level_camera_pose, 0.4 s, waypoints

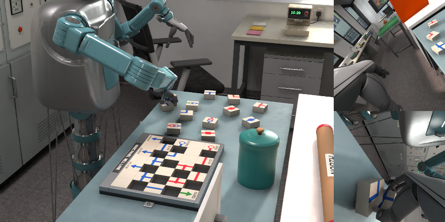R 20 756 1936, 51 71 50, -70 0 71, 46, tips 15 13 125, 21 75 126, 4 75 126. L 65 607 2261, 0 100 0, -99 0 -14, 96, tips 15 12 123, 21 -106 124, 4 -106 125. Base. Camera 789, 0 39 92, 100 -1 0
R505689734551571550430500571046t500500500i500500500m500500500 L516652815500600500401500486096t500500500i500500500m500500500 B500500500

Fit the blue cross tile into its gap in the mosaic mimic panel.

R506680735550575543435500576030t502536490i499478494m501489495
